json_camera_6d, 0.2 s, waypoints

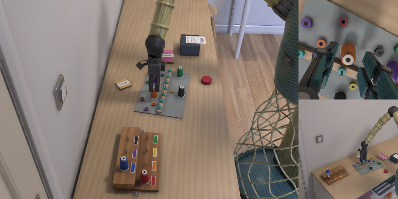R 25 -70 1580, -1 75 66, 5 -66 75, 45. Base. Camera 1080, 0 -75 -67
{"arm": {"position": [0.025, -0.070, 1.580], "rotation": [-0.999, -0.040, 0.037, 0.054, -0.663, 0.746], "gripper": 0.045}, "base": [0.000, 0.000, 0.000]}

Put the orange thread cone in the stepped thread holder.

{"arm": {"position": [0.024, -0.059, 1.590], "rotation": [-0.998, -0.041, 0.037, 0.055, -0.660, 0.750], "gripper": 0.045}, "base": [0.000, 0.000, 0.000]}
